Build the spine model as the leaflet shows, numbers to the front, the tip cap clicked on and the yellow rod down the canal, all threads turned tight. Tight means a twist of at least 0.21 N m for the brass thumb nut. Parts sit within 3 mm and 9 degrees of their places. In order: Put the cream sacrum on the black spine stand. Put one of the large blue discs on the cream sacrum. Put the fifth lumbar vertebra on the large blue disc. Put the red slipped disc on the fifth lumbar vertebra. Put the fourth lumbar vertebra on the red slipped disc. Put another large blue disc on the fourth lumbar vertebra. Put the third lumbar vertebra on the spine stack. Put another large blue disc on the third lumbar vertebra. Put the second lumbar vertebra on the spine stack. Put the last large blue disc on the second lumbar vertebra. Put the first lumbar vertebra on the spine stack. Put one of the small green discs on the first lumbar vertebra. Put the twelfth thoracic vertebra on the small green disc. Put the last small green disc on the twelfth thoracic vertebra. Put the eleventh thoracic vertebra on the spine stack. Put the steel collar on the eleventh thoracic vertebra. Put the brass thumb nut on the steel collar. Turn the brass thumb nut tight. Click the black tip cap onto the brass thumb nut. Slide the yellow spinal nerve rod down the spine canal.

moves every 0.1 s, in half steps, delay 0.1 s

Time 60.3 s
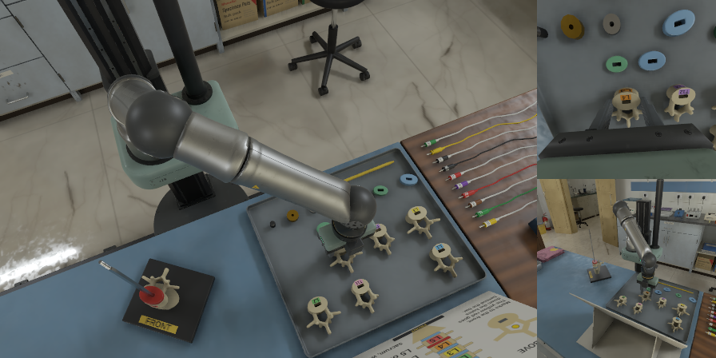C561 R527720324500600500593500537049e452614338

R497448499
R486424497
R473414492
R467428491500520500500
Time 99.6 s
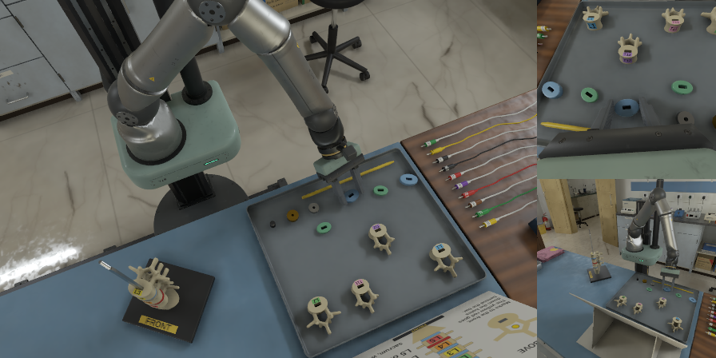C561 R538724358535577446416500446044e473600393

R500496500500500500490
R499470498500500500490
R495440496
R483422490
R469418480498502501500
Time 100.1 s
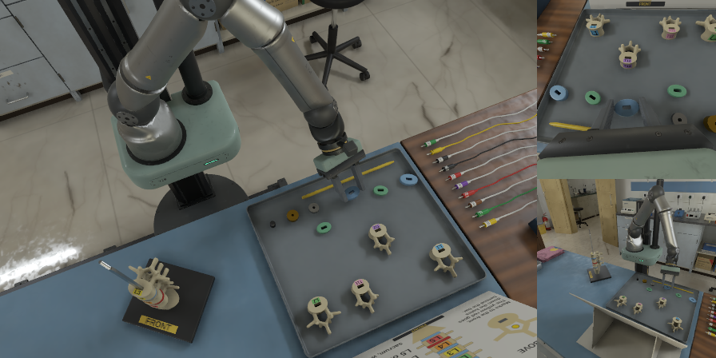C561 R537715358535577446416500446044e464593393

R454428471498510501500
R445442465500518500500
R433444458500520500500
R425440454500520500500
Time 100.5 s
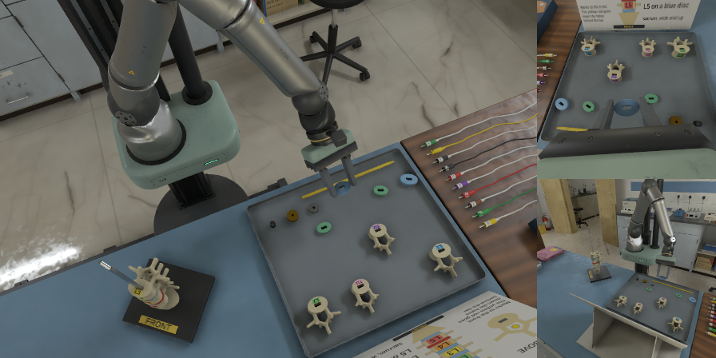C561 R528701352531577444412500452044e452587393

R421438452500518500500
R423440451501518502500
R421438452501518502500
R421438452500518500500
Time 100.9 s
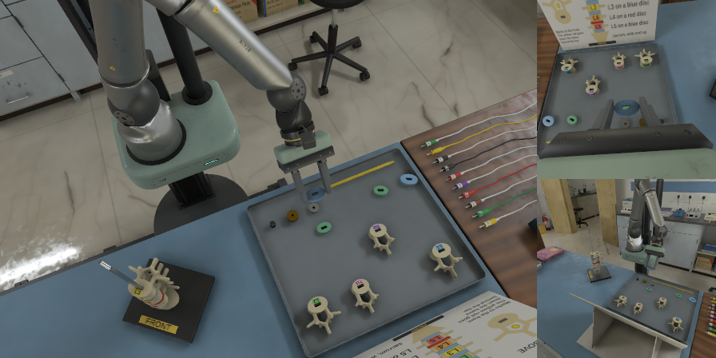C561 R509685340522577440406500466044e430578395

R421438452498520501500
R423438451498520501500
R423438451501518502500
R421438452501518502500
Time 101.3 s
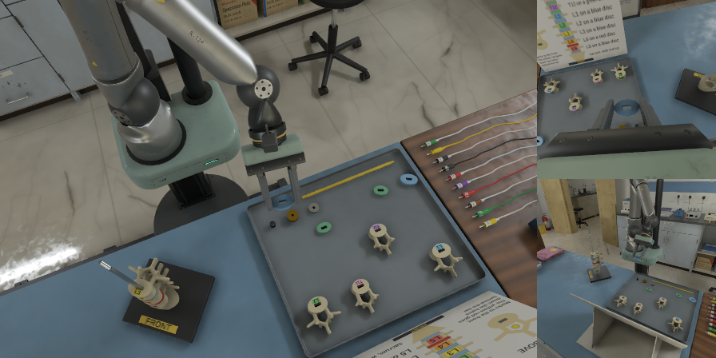C561 R491671329513577437402500480044e414576399

R421436452500518500500
R423436451500518500500
R421438452498518501500
R421440452498518501500e457504512
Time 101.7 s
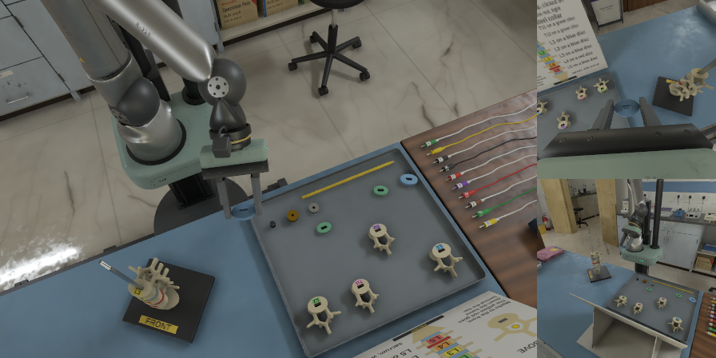C561 R473657319504577437400500493044e402576404

R421438452500518500500
R424438452500518500500
R423436453500520500500
R423438453498520501500
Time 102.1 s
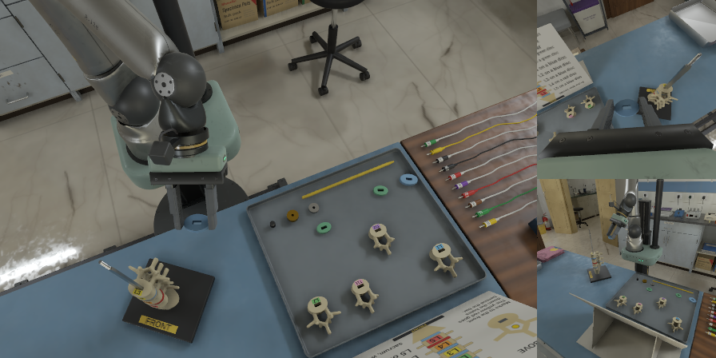C561 R456643308496577436400500507044e395577407

R424444455498520501500
R428452457500520500500
R419470458500518500500
R410492460498514501500e493502500
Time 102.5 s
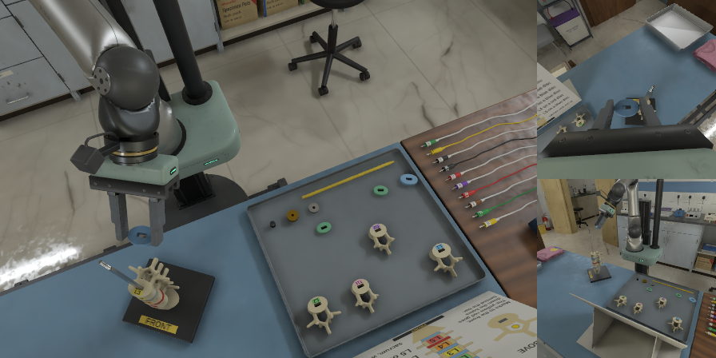C561 R439632298486577438402500522044e394577408

R429516471498510501500e493500497
R460534484500506500500
R484526494
hold
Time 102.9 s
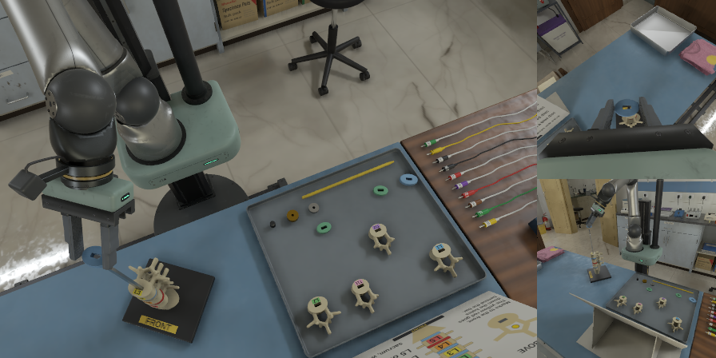C561 R426635293482577439404500528044e393577407

hold
hold
R503502501
R503506501
R502508499
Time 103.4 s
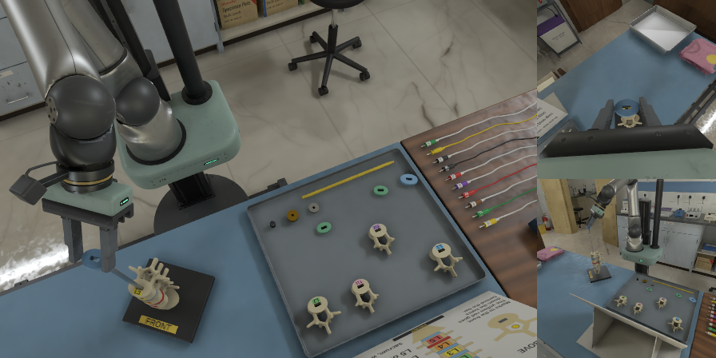C561 R425636293482577439404500528044e394577407

R500508500
hold
R500502500
hold
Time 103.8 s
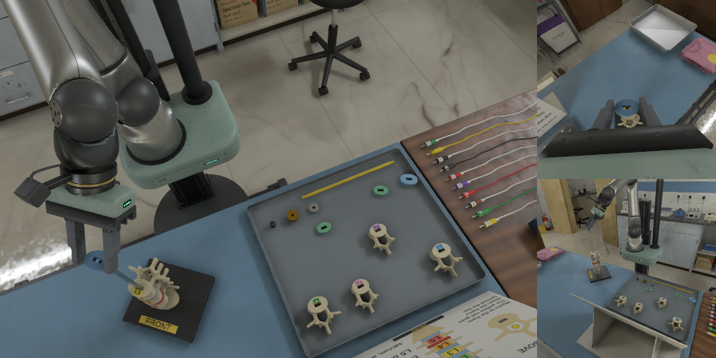C561 R426638293482577439404500528044e394577407

hold
R500526500
R500556500
R500578500
R498590501
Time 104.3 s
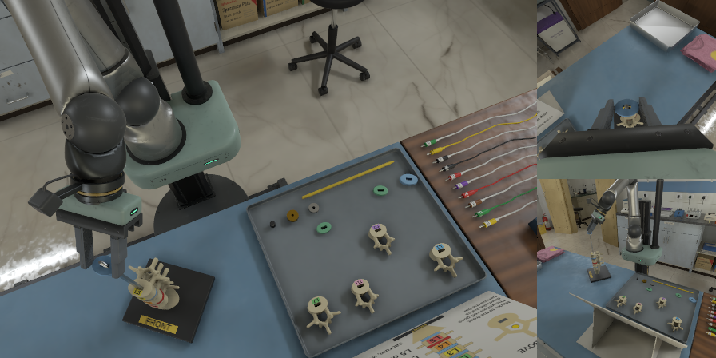C561 R426649293482577439404500528044e397577406

R500594500
R500594500
R500588500
R500578500
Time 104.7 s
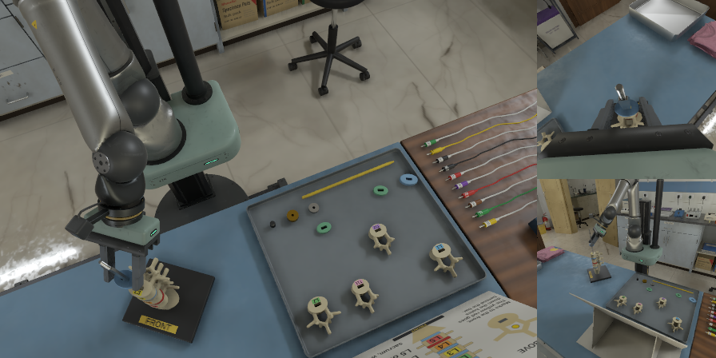C561 R425669293482577439404500528044e406576399

R500558500
R500536500
R498518501
hold
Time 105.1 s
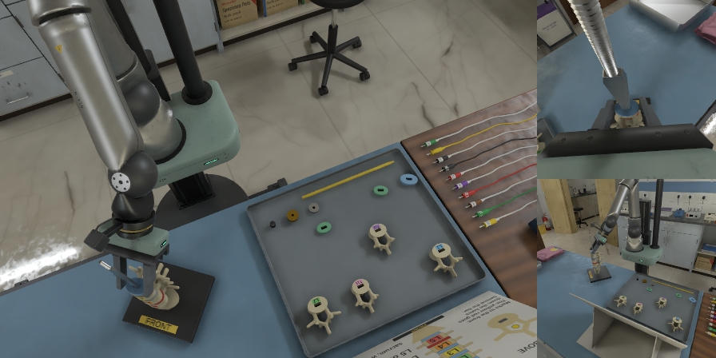C561 R425679293482577439404500528044e411576394

hold
hold
R500500500
R500500500500500500520
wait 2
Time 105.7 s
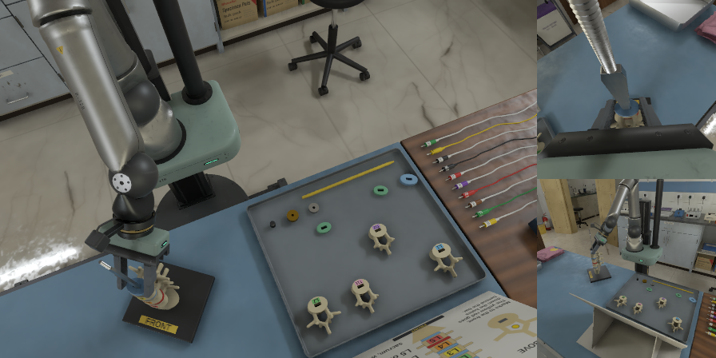C561 R425679293482577439404500528063e411576394

hold
R502496503
R506476520
R511456538
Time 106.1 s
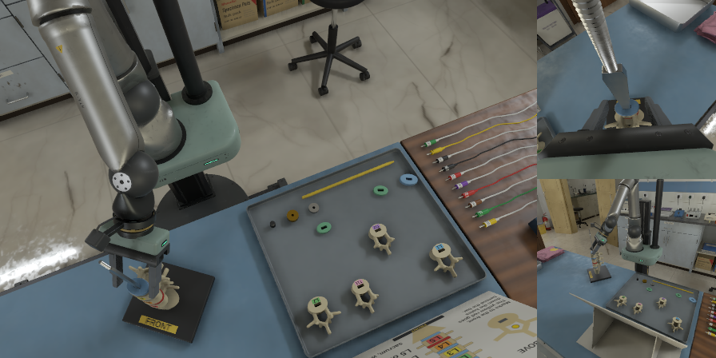C561 R426676295482577439404500528064e409576397

R524446549
R537452547
R552484527509490499500
R568520505519482497500
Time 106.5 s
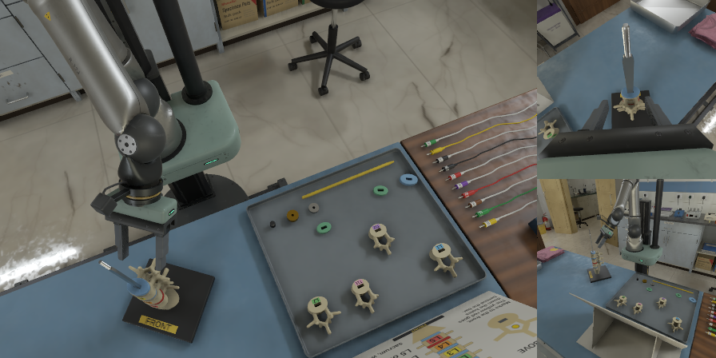C561 R434668304485578440403500525064e400576404

R587542489524478496500
R599550489524476496500
R600552488525476498500
R600552488523474499500
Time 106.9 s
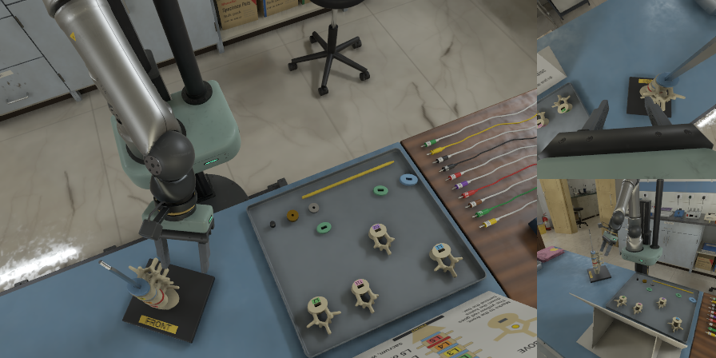C561 R452676302494588452401499510064e412576396

R600552488523474499500
R599552489523476499500
R599552489524476500500e582534440
R599550489524476503500
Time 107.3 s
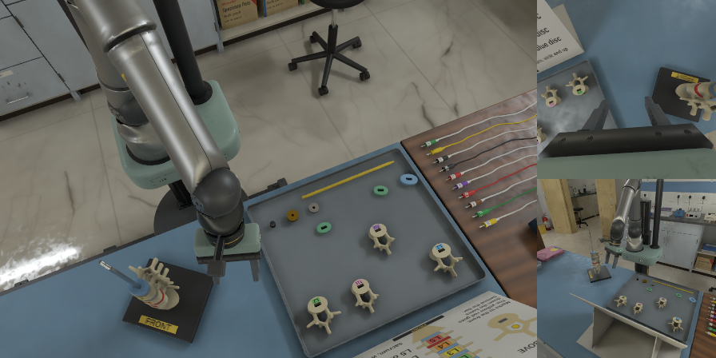C561 R474688299502595468400499491064e431580382

R599550489524476503500
R596550488524476503500
R593550488522476504500
R591550489521476505500
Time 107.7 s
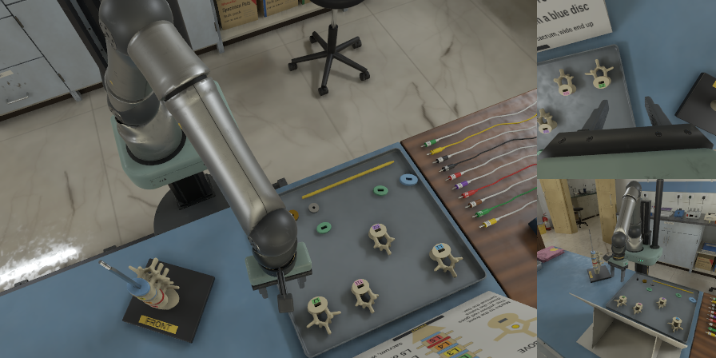C561 R499701296503599489404499471064e451594363

R575540490518480505500
R558530492513486505500
R529516497507492503500
R509506499
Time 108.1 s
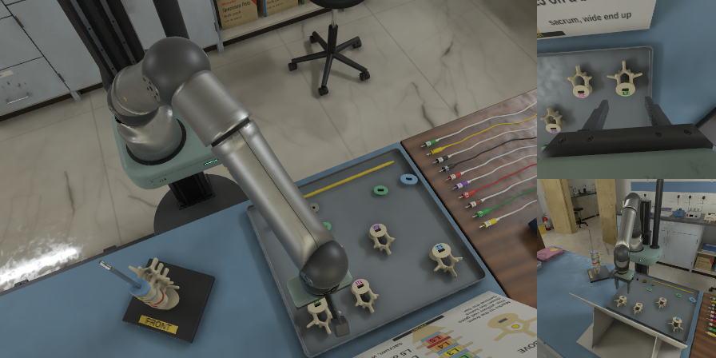C561 R512708294499600500409499460064e460606354

hold
hold
R499518498500502500496
R498536497500504500500
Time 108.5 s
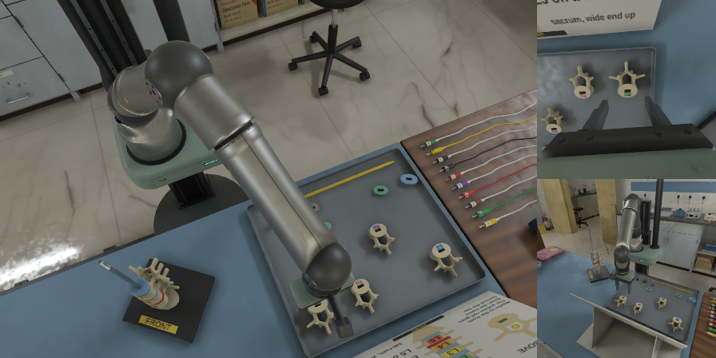C561 R511709294500600500408500460060e460606354

R498546497500504500500
R497544499500504500500
R499538498
R499528498
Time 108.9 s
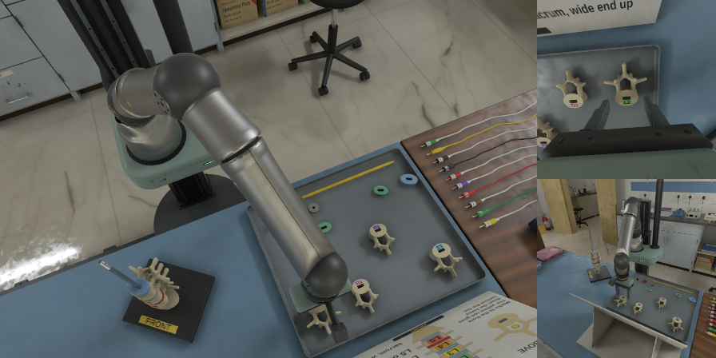C561 R511719293499600500407499463060e463610351

R500514500
hold
hold
R500500500500500500460
R500500500500500500460
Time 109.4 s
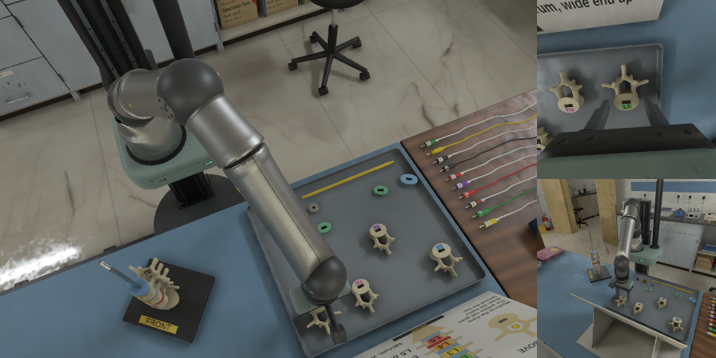C561 R511720293500600500407500462060e463611350

R500500500500500500460
R500500500500500500490
R500496500500500500490
R498470501500500500490
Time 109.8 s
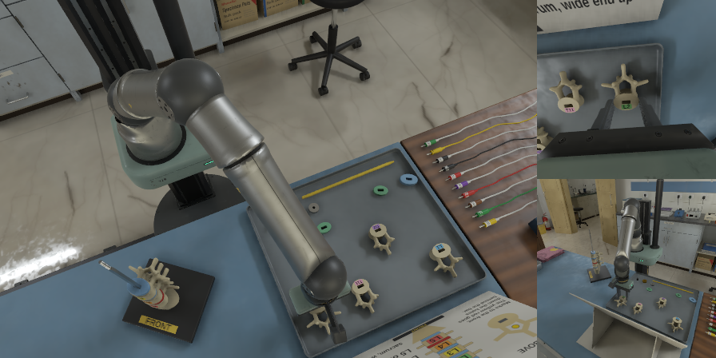C561 R511720293499600500407500462045e463611351

R494440499
R485418496
R476414492500496500500
R468428492500470500500
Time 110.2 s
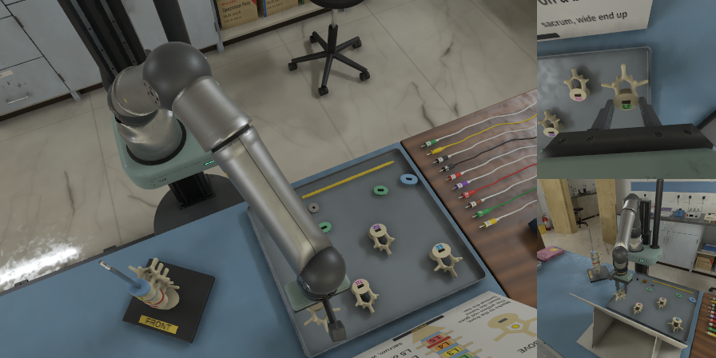C561 R508704293500600500408500461045e457603355

R464444493500440500500
R448438487500426500500
R434426484500424500500
R427420484501424502500
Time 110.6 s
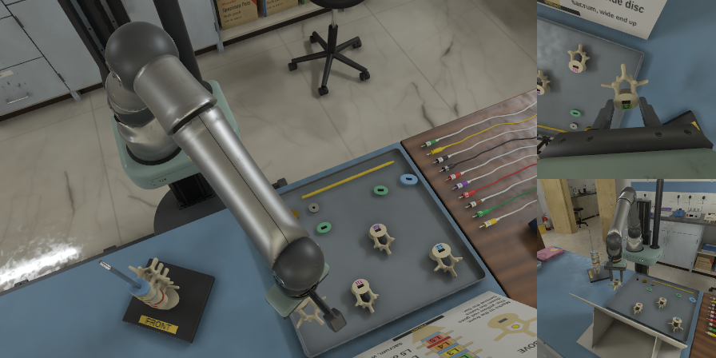C561 R496689290500600499439500421045e445595356

R428420483501422502500
R428420483502422499500
R428422483502424499500
R427420482500424500500
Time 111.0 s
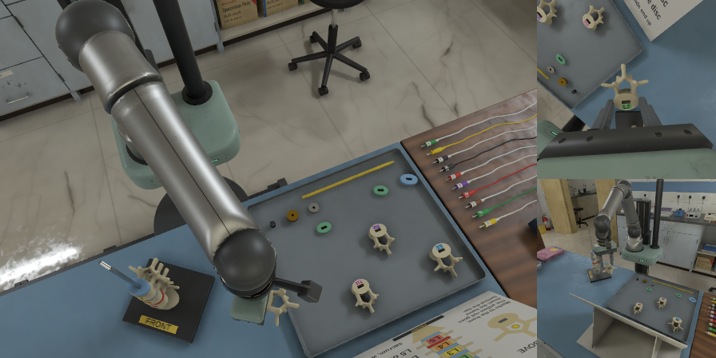C561 R480672287501600500494500400045e432589359

R428420483498422501500
R427422484501422502500
R428422483501422502500
R431424484500422500500
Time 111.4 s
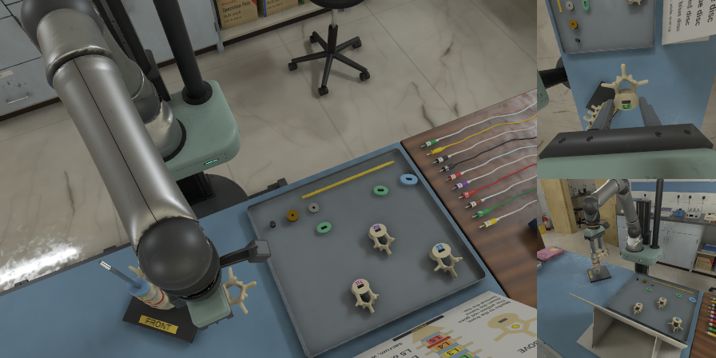C561 R464654283500600500552500415045e422585363

R433428487500420500500
R438438491500424500500
R443448498500432500500
R431448513500454500500
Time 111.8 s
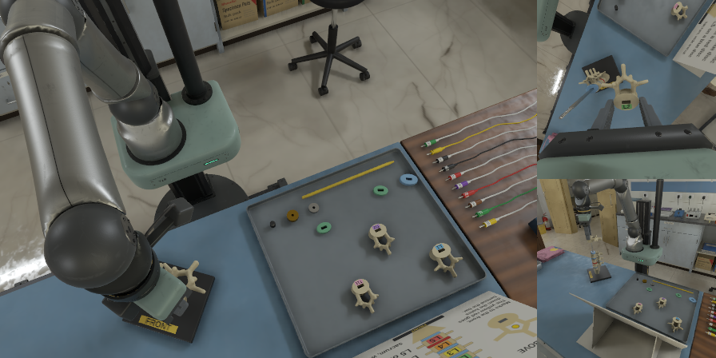C561 R450639281500600499590500457045e416583366

R417450527500478500500
R411458543502488499500
R418472550502490499500
R439496541501492502500
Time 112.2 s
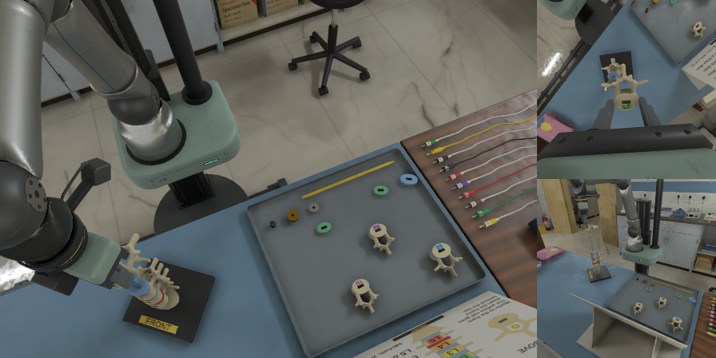C561 R431630290501600500595499469045e411579378

R460516527501494502500
R482516512
R493506504
hold
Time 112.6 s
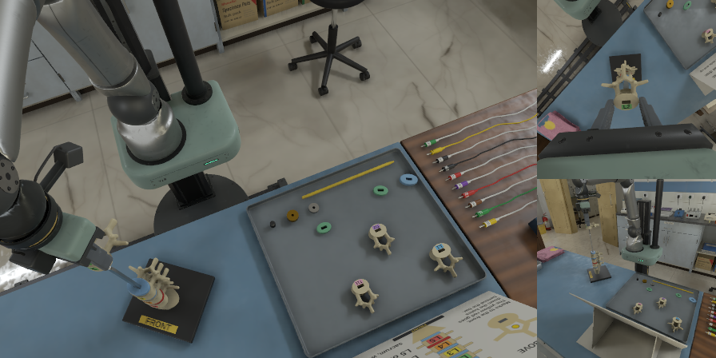C561 R426633294500600500596500472045e411578383

hold
R501502497
R501506497
R501508497
R500508500
